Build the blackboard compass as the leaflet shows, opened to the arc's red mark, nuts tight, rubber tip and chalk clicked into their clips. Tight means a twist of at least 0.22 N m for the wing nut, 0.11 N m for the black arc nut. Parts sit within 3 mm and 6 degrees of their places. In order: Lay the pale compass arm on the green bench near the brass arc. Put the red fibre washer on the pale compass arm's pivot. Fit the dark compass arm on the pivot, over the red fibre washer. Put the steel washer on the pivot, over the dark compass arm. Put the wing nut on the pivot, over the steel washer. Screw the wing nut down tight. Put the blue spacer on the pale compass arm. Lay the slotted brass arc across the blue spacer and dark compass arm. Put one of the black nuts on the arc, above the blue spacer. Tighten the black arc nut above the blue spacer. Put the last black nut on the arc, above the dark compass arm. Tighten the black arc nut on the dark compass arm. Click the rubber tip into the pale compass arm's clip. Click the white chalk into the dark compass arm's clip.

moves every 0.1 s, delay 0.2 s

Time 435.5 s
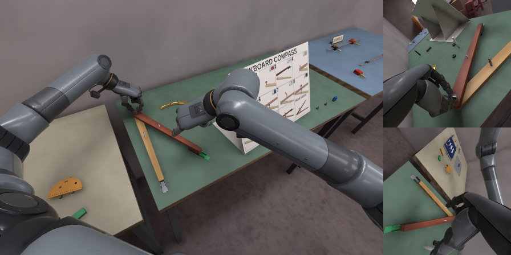C549 R494609343497586551403509479068t517489623i529604624m506544575r487540567e585584276 L440631390500600501403500475002t517468623i524443623m506455563r486457557e397577301 E519549

R464532515503498500500
R470526513502498501500
R478519509501498501500
R486512506
R494506503 Lt502490497i499507498
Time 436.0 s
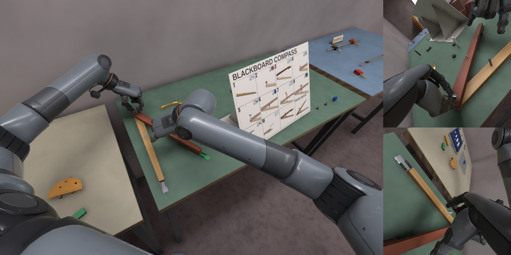C549 R475625351494585553404509475068t517489623i529604624m506544575r487540567e569587281 L440631390500600501403500475002t517468623i524443623m506455563r486457557e397577301 E519549

hold
hold
L500502500
R500500501
hold
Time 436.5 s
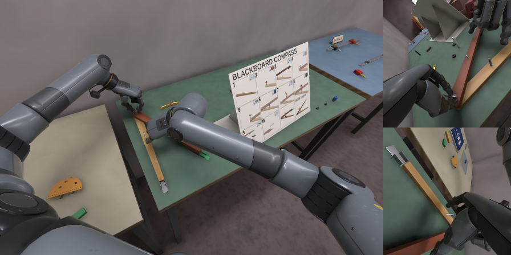C549 R472628352493584553404509474068t517489623i529604624m506544575r487540567e567588281 L440631390500600501403500475002t516468623i524442624m506455563r486457557e397577301 E519549

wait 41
Lt503491498i499509497
hold
hold
hold
hold
hold
hold
hold
hold
hold
hold
hold
hold
hold
hold
hold
hold
hold
hold
hold
hold
hold
R500506501
R499512501
R498515501501500501500
R499514501
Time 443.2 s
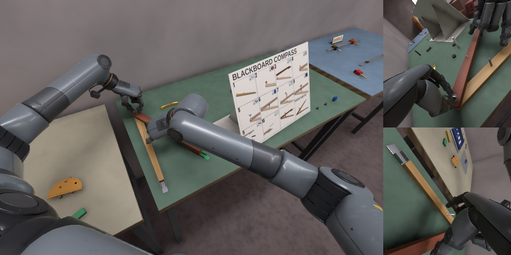C549 R472629352494584553404509474068t517489623i529604624m506544575r487540567e567588281 L440631390500600501403500475002t516468623i524443624m506455563r486457557e397577301 E519549

R500512501
R500510500
R500509500
R500510500
R500510500
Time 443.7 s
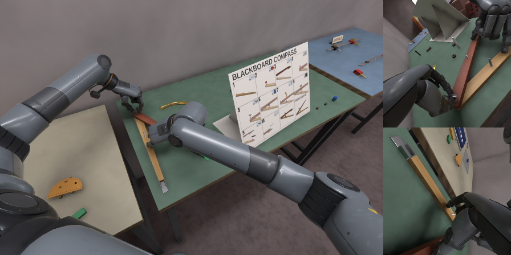C549 R471634353492583555404507474068t517489622i529604624m506544575r487540567e566590280 L440631390500600501403500475002t516468623i524443624m506455563r486457557e397578301 E519549

hold
hold
L500502501500506500500t505486496i499511496
L500501500500513500500t505485495i499512495
Rt502502501i500500499 L500501500499522500500t504484495i499513494
Ri500499500 L501501500499529500500
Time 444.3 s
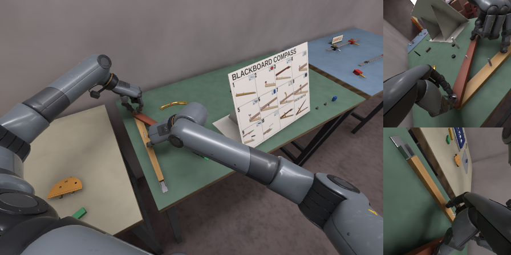C549 R471634353491583554404506474069t516488622i529603624m506544575r487540567e566591280 L440631390500600501402500480002t517468623i524443624m506455563r486457557e399578303 E519549

R501510501i500497501 L501501500500533500500
Rt503503501i500496502 L500501500500532500500
Ri499494502 L500501500499525501500
Ri499493502 L500501501499517501500t503489497i499510497
Ri499492502 L500501501500509500500t501496499i500503499
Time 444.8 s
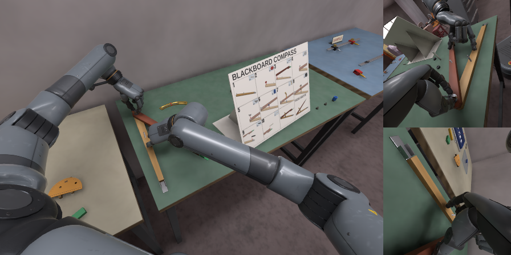C549 R471634353491583554404506474068t516488622i529602624m506544575r487540567e566591280 L440631390501600501406500533002t517468623i524443624m506455563r486457557e413576315 E519549

Rt503504502i499491502 Lt500501500i500499500
Ri499491502 Lt500501500
Ri499491502 Lt500501500i500498500
Rt504505502i499491502 Lt500502500i500498500
Rt504506502i499490502 Lt500506500i500494500m500500502r500501502
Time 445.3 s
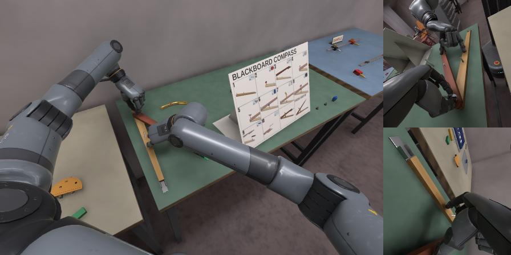C549 R471634352490583554404506474068t516487622i528600625m506544575r487540567e566591280 L441631390500600501410500544005t516470623i525441624m506455563r486457557e415575317 E519549

Lt500511500i501488501m500501505r500501505
Ri499490502 Li501488501m500502507r500503506
Lm500501507r500502506
Rt504506502i499489502 Lm500500506r500501505
Li500498500
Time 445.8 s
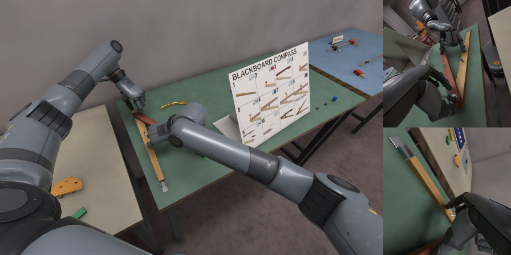C549 R471634352490583554404506474067t517488622i528600625m506544575r487540567e566591280 L441631390500600501410500544022t516480623i526428625m506457571r487460563e415575317 E519549

Lr500500502
Ri499488502 Lm500500501
hold
hold
Rt504506502
Ri499489502
L500503503
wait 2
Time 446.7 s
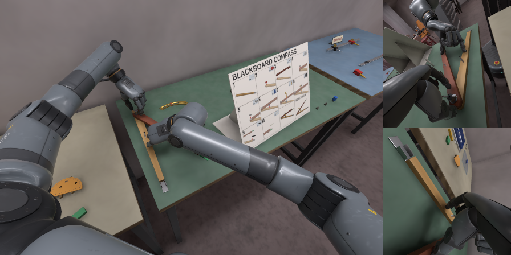C549 R470634352490583554404506474066t517489622i528599625m506544575r487540567e566591280 L441631390500600501410500544024t516481623i526426625m506457575r487460566e416575317 E519549

hold
L500494501
L499488501500499500500
L497487500500494500500
L495490499499487500500
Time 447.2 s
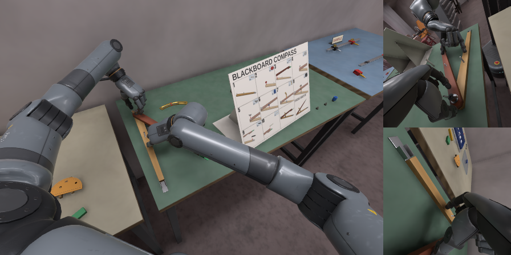C549 R470634352490583554404506474066t517489623i528599625m506544575r487540567e566591280 L440629390500600501410500543024t516481623i526426625m506457575r487460566e415574317 E519549

L493495497499480500500
L491499496500475500500e467501474
L490501495500473500500
L491502495500474500500
L494505497500480499500
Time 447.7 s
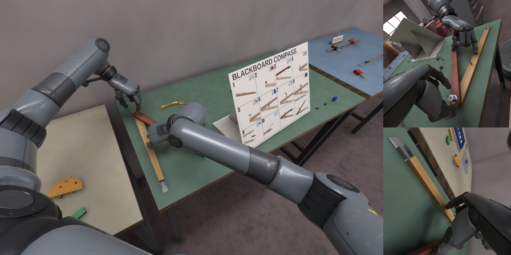C549 R470634352490583554404506474066t517489623i528599625m506544575r487540567e566591280 L436625388499600501400499506024t516481623i526426625m506457575r487460566e401574306 E519549

L496508499500488499500
L496510500500494499500
L495510501500498500500
L491506502
L489503504499499500500
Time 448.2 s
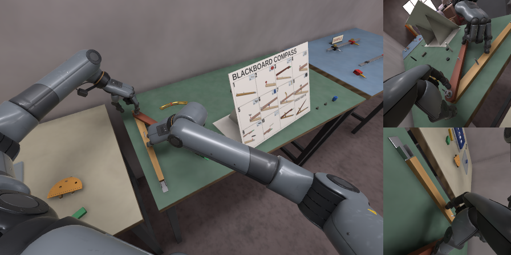C549 R470634352490583554404506474066t517489623i528599625m506544575r487540567e566591280 L433629386500600501401500485024t516481623i526426625m506457575r487460566e395575299 E519549

L489501507
L491502510500499500500
L494502513
L497502515500498500500i500503500
L502501515
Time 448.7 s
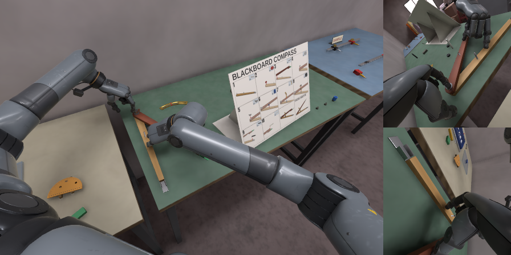C549 R470634353491583554404506474065t517489623i528599625m506544575r487540567e566591280 L429629390500600500401500484025t516481623i526424625m506457575r487460566e397575302 E519549

L505501514i500503500
L510502511500499501500
L512502508500498501500i500498500
L514502504500498500500i500496500
L514503500i500495500
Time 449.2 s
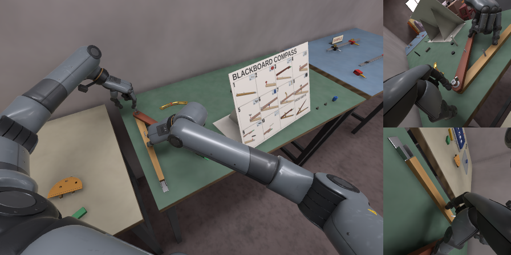C549 R470634352491583554404506474065t517489623i528598626m506544575r487540567e566591280 L432629395499600501402500481021t516481623i526430625m506457575r487460566e401576306 E519549

L513503496500499500500i501493501
L511503492i501493501
L507502489500499500500i501493501
L503502488499499500500e488496488
L498501488499499500500
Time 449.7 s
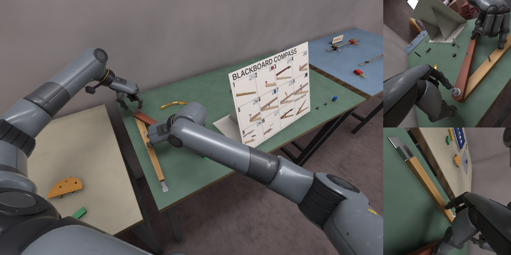C549 R470634352490583554404506474065t517489623i528598626m506544575r487540567e566591280 L437629391500600501402500479024t516481623i526425625m506457575r487460566e398577303 E519549

Rt503505502 L495502489500499500500
L492502492500499500500i500502500
L489501495499499500500i500503500
Rt503504502 L489501498i499505499
L491502500500499500500i499506499
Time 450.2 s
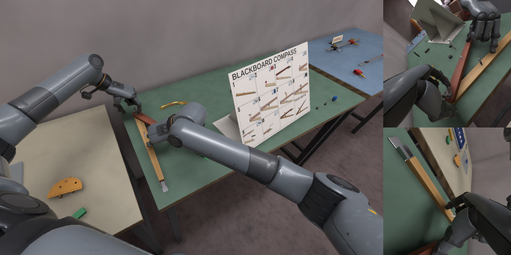C549 R470634352491583554404506474065t517490623i528598626m506544575r487540567e566591280 L434629386500600501403500476027t516481623i527420625m506457575r487460566e393575297 E519549

Rt503504501 L494501502i499507499
Li499507499
L499501502i499507500
Li499507500
hold
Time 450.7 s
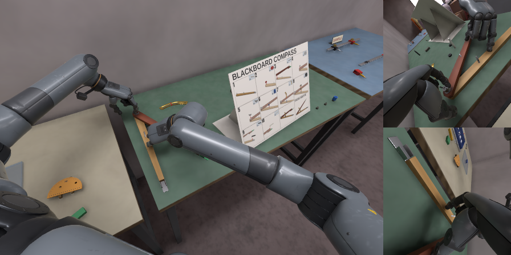C549 R470634352491583554404506474065t517489622i528598626m506544575r487540567e566591280 L432629386500600501403500475025t516481623i526424625m506457575r487460566e392574297 E519549

Li499506499
hold
hold
hold
L499501502500499500500i500503500
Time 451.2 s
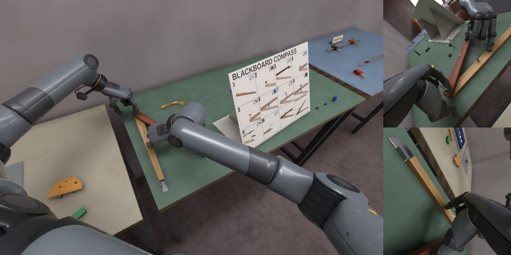C549 R470634352491583554404506474065t517489622i528598626m506544575r487540567e566591280 L432630386500600501403500476023t516481623i526427625m506457575r487460566e392574297 E519549

L497501502500497500500i500502500
L493501504499493500500
L490501507499490500500
Rt503506501 L492502511500489500500i500502499
L496502513500489500500
